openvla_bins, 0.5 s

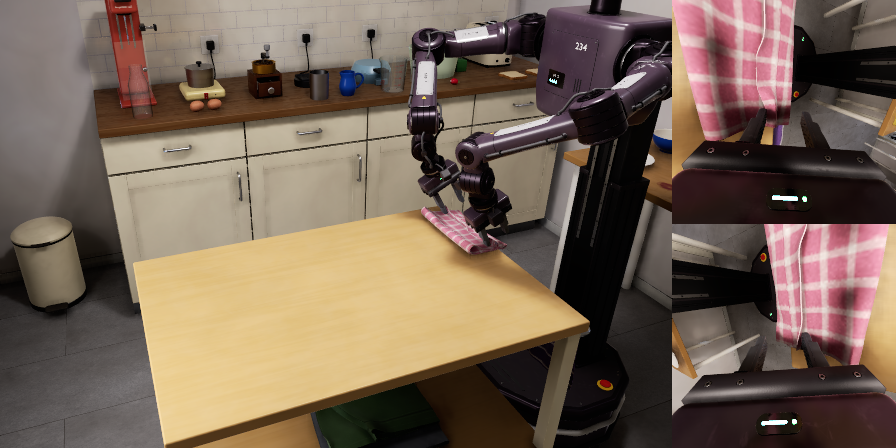R 338 -59 1701, 47 74 48, -82 57 -8, 50. L 419 29 1535, 39 65 65, 82 -57 7, 49. Base. Camera 1597, 0 -88 -47

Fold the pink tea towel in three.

121 133 127 128 128 128 23 129 124 126 128 128 128 114 128 128 128
